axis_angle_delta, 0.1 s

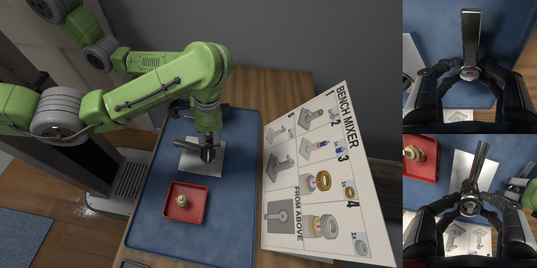R 555 -22 976, 0 0 -100, -28 96 0, 31, tips 18 -23 146, 18 24 146, -18 25 146, -18 -25 146. L 525 131 849, 18 0 -98, 1 100 0, 34, tips 19 24 147, 18 -25 147, -18 -26 147, -18 26 147. Base. Camera 607 -306 1463, -13 51 -85, 98 18 -4

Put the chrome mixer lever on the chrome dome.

right position: -0.1 0.0 -1.3; rotation: 0.18 -0.59 0.79 0.1; gripper: 1.6; thumb: -0.1 1.7 -0.6; index: 0.3 -2.5 -1.0; middle: 0.3 -2.6 -0.9; ring: 0.3 2.6 -0.9
left position: 0.1 0.0 -0.3; rotation: -0.35 -0.93 -0.04 0.3; gripper: 2.4; thumb: 0.0 -0.5 0.0; index: 0.0 0.6 0.0; middle: 0.0 0.5 0.0; ring: 0.0 -0.5 0.0
base: 0.0 0.0 0.0
